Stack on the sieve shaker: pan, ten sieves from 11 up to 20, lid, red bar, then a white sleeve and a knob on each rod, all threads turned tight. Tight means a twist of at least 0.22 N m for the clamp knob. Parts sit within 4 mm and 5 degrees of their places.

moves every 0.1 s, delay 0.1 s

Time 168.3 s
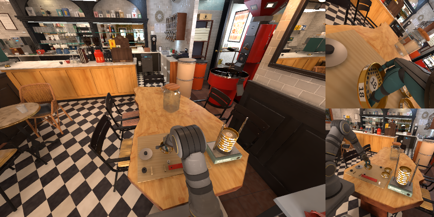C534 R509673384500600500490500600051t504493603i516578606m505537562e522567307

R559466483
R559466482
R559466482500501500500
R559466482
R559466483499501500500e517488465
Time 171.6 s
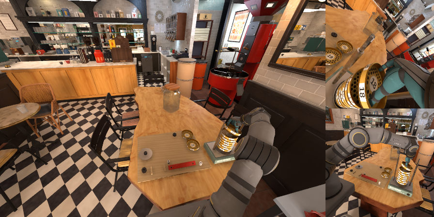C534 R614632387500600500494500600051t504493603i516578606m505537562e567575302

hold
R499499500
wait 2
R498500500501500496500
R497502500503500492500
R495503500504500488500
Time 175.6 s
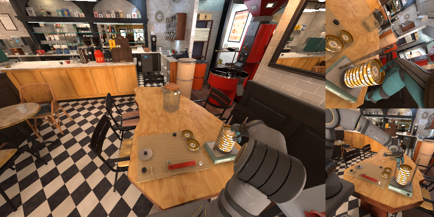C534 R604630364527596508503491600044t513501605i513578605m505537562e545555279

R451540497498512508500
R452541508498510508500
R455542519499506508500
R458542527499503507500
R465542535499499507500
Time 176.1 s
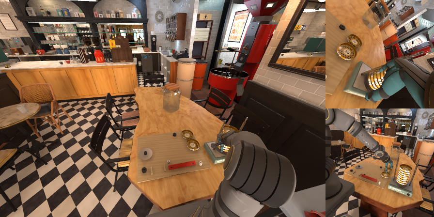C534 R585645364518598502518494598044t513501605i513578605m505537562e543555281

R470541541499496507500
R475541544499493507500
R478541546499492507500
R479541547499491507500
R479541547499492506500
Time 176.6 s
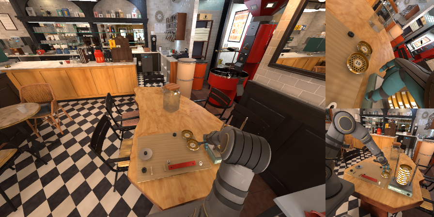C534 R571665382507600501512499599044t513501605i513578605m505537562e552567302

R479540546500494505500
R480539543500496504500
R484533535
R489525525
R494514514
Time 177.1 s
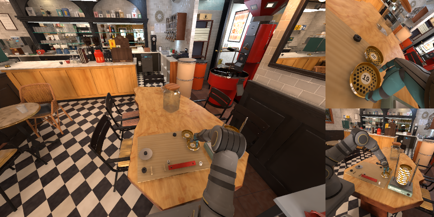C534 R562681399500600499505501600044t513501605i513578605m505537562e553582318

hold
hold
hold
hold
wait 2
R501500500
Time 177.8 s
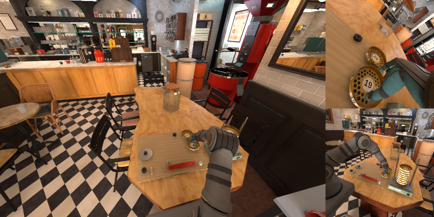C534 R562684402500600500505500600044t513501605i513578605m505537562e553584319

hold
R501500500
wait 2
R499507500
R498514499
R498519499
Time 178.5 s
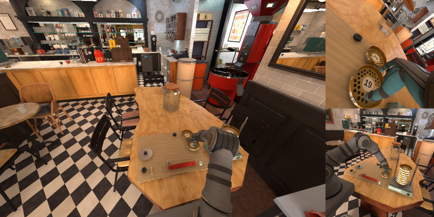C534 R562686402500600500505500600044t513501605i513578605m505537562e554585319

R499517500
R500511500
hold
hold
hold
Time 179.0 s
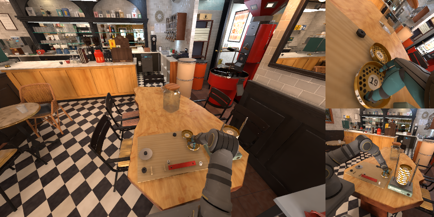C534 R561690402500600500505500600044t513501605i513578605m505537562e555588321

Rt499493500i505504501
Rt498486497i506513497
Rt498487497i505514497
Rt498487496i503517494
Rt495482493i503517494
Rt492480491i502517494
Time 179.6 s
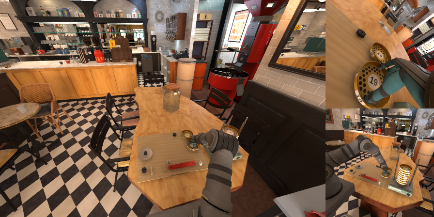C534 R561690402500600500505500600051t511496605i518582606m505537562e556588321

Rt492477489
Rt494477489i500517494
Rt496478489i499517494
R500500500i498517493
hold
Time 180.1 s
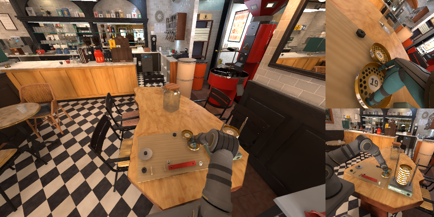C534 R561690402500600500505500600051t505494604i517579607m505537562e556588320

hold
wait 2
R500500500
R500493500
R500482500
R502465495
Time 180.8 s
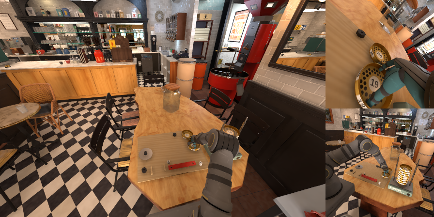C534 R561689402500600500505500600052t505493603i516578605m505537562e555587320

R505450487
R510441476500499500500
R514440467
R516442461499498500500
R517444458499498500500
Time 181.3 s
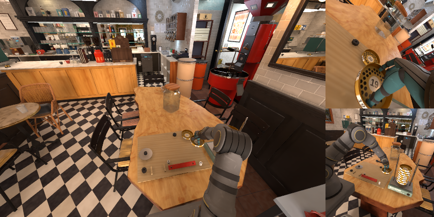C534 R565666392500600501504499600052t505493603i516578605m505537562e553570306

R517444458
R517444457500498500500
R518444458499497500500
R519445458
R524447459499497501500
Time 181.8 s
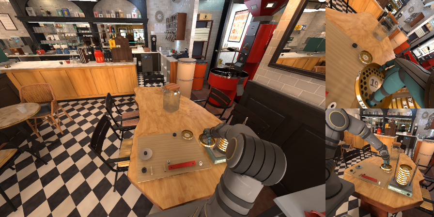C534 R572645376500600501501499600052t505493603i515578605m505537562e549559289

R531452460
R542460464500497501500
R553470471
R562481483499498500500
R567491497499498500500
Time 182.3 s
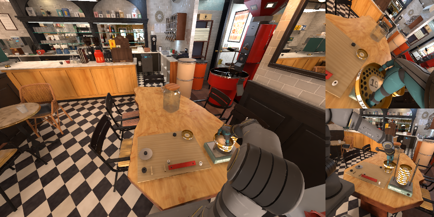C534 R588627361500600501497499600052t505493603i515578605m505537562e543555278

R565497515
R557500534
R542500549500499499500
R526500561
R511500559
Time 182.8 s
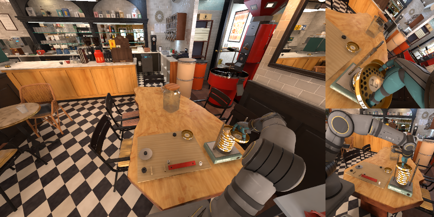C534 R613626373499600499495501600052t505493603i515578605m505537562e564567292

R500501550
R496501533
R496500518
hold
hold
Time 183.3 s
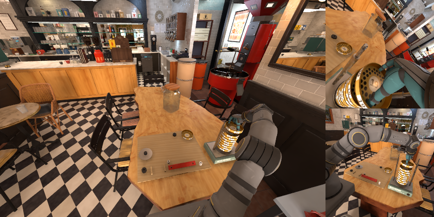C534 R613627387500600499495501600052t505493603i515578605m505537562e567575301

hold
hold
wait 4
R498502501502500499500
R497505501503500497500
R497508502504500496500
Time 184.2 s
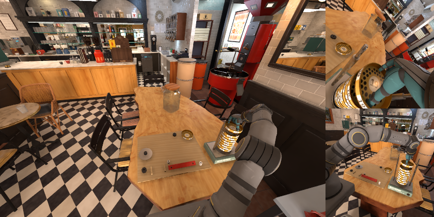C534 R613627387501600502495498600052t505493603i515578605m505537562e567574301

R497508502504500496500
R498508501503500497500
R499507500501500498500
R499506500
R500506500
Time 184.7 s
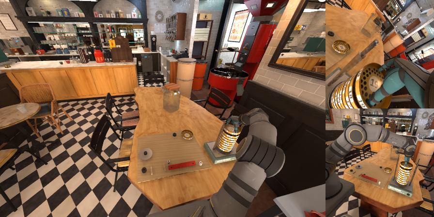C534 R612631388505600505495495600052t505493603i515578605m505537562e566572299

R500506500
R501505500
R500503500
hold
R500500499
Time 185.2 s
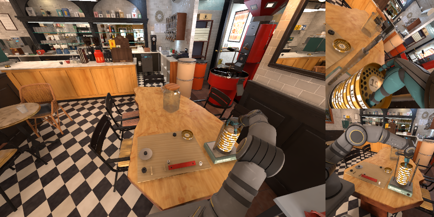C534 R612633388505600505495495600052t504493603i515578605m505537562e566573299

hold
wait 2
Rt508502501i497500500
R499499500t508504501
Rt508505501
R499497501t503505500
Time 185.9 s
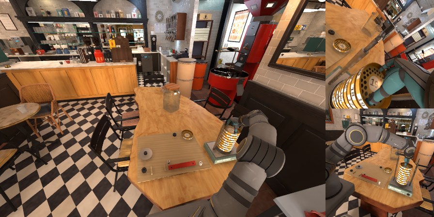C534 R613633388505600505495495600049t511496604i513578605m505537562e566573299

R500488500t501501500i500499500
R501479495t501513501i501486500m500500499
R502475479t500502500i501500500m500499500
R502478461i500503500
R493487447m500500501
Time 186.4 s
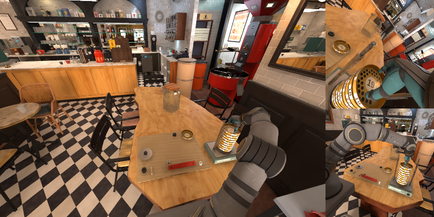C534 R613627384505600505495495600038t513504605i513573606m505536562e564568295

R482494443500501501500
R465501449499501501500
R453505460
R444512477498501501500
R440518492
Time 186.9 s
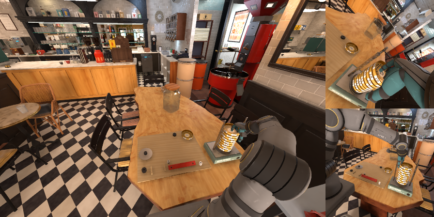C534 R604625365505600505496495600044t513501604i513578606m505537563e553558282

R442526508498502502500
R447531520
R456536532499502502500
R463537540499502501500
R470538546499502501500
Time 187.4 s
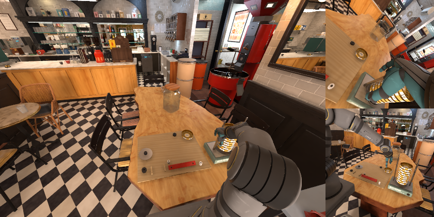C534 R581635367504600503498497600044t513501604i513578606m505537563e545555280

R476537550499502501500
R479537552
R481538553500502501500
R481538553500502501500
R481538553
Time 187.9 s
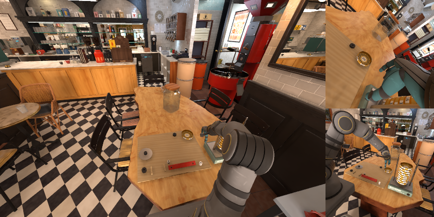C534 R569653390501600501502499600044t513501604i513578606m505537563e551566302

R481538553500502500500
R481538552500502500500
R481538552
R482537552500501500500
R483537551500501500500
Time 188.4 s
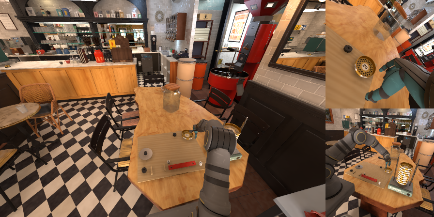C534 R560669412500600500504500600044t513501604i513578606m505537563e546585322

R483535549
R486530539501501500500
R490523528
R495514515
hold
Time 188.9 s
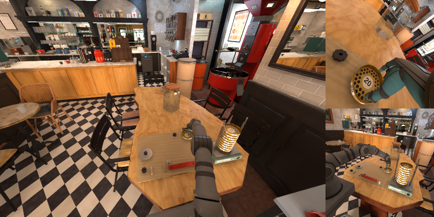C534 R554682428500600499505501600044t513501604i513578606m505537563e542605331

hold
hold
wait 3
R501500499
hold
hold
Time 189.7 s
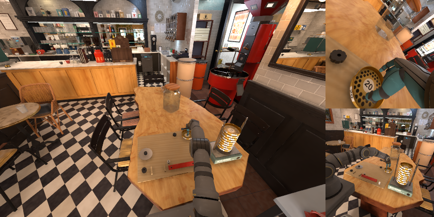C534 R554684430500600500505500600044t513501604i513578606m505537563e541609331

R501499500
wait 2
R501507499
R502515499
R502519499
R501517499
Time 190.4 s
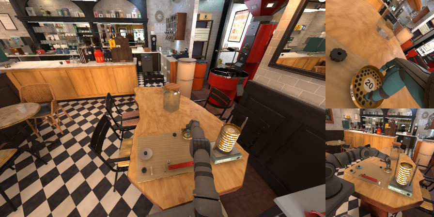C534 R554687429500600500505500600044t513501604i513578606m505537563e542611332

R500510500
hold
hold
R500500500
hold
Rt499493500i505505500
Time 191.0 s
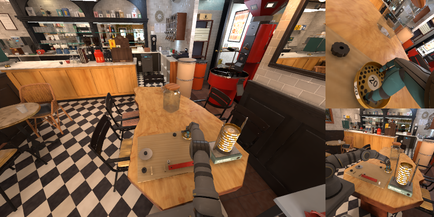C534 R555690429500600500505500600044t513501604i513578606m505537563e542613332

Rt498487498i506514497
Rt498487497i505514497
Rt498488496i504517494
Rt497481492i504517494
Rt495479491
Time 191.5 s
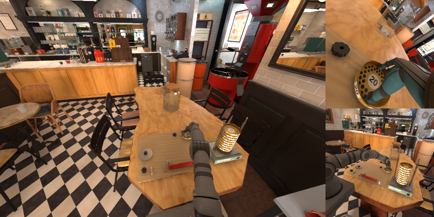C534 R555690429500600500505500600051t511496605i519582606m505537563e542613332

Rt493478490i502517494
Rt491479490i501517494
Rt492479489i499517494
Rt493479489i498518494
hold
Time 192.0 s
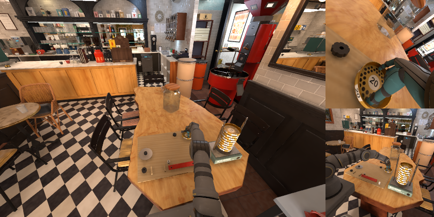C534 R555690429500600501505499600051t505495604i517580606m505537563e542613332

hold
hold
hold
R500488499
R501474497
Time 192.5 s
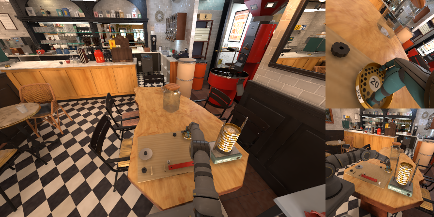C534 R555690429500600501505499600051t504494604i515580607m505537563e542613332

R504456489
R508447477500499500500
R512446463
R515449453
R516453448499499500500
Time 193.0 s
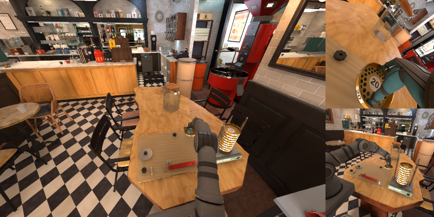C534 R558670419500600501504499600051t504494604i515579607m505537563e544588324

R517454446499498500500
R517454446
R518454446499498500500
R518454447499498500500
R518454447499498501500
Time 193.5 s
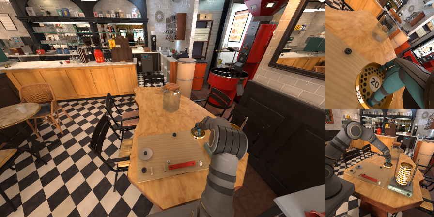C534 R565651396501600501502499600051t504494604i515579607m505537563e548566304

R517454447499498501500
R518454447499498501500
R519455448499498500500
R522456449499498500500
R529459451499498500500
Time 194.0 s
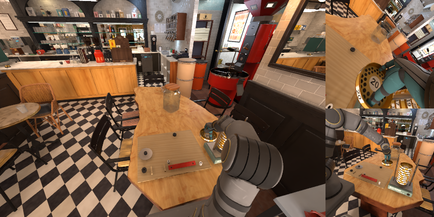C534 R573632374500600501499499600051t504494603i515579607m505537563e543556283

R539464454
R550473463499498501500
R560481473
R566490490499498500500
R568496505
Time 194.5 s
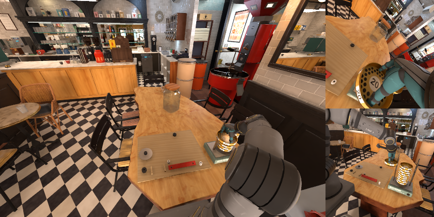C534 R591621360500600500497500600051t504494603i515579607m505537563e542554278

R561499526
R551500542500499500500
R534500556
R519500561
R505500555
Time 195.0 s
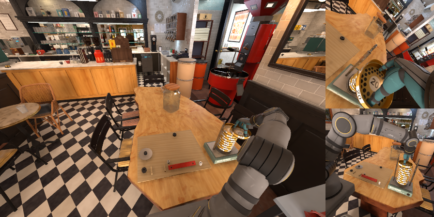C534 R614621376499600499495501600051t504494603i515579607m505537563e563568296

R497501542
R495501525
hold
hold
hold
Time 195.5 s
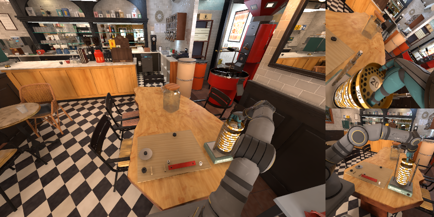C534 R613622387500600500495500600051t504494603i515579607m505537563e565575303

hold
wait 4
R498505501503500500500
R498510502505500499500
R498512502
R499509501
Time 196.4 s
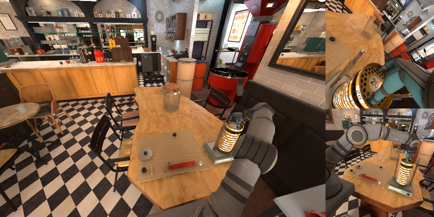C534 R613624387500600503495497600051t504494603i515579607m505537563e565574302

R499507501
R499507500
R500506500
R500506500
hold
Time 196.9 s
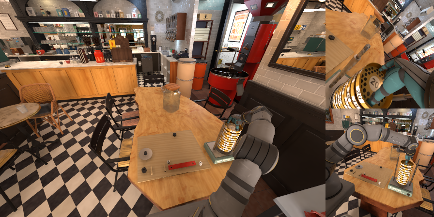C534 R613628388501600504495496600051t504494603i515579607m505537563e565573301

hold
R500500499
hold
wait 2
R500499500t509501501i498501499
Rt509507501i498495499
